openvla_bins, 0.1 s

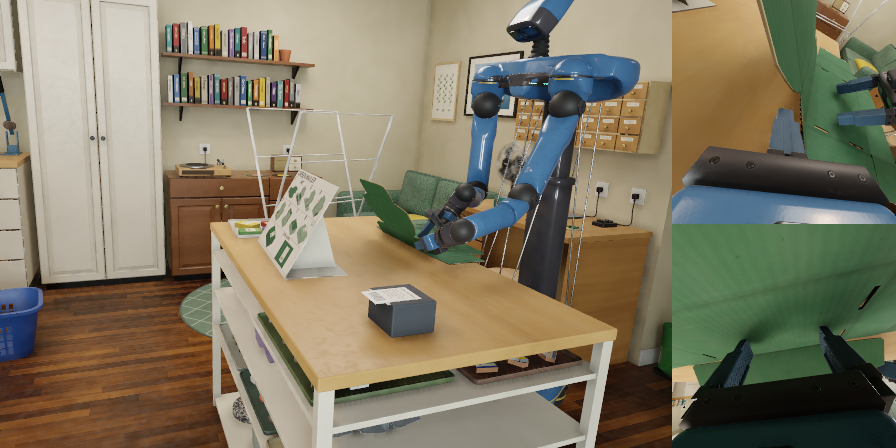R 345 58 1888, -63 77 -5, 34 22 -91, 94. L 282 72 1714, -43 23 87, 83 -28 48, 0. Base. Camera 1309, 5 -97 -22

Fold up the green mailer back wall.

128 128 128 128 128 128 255 128 130 126 128 127 121 1 128 128 128
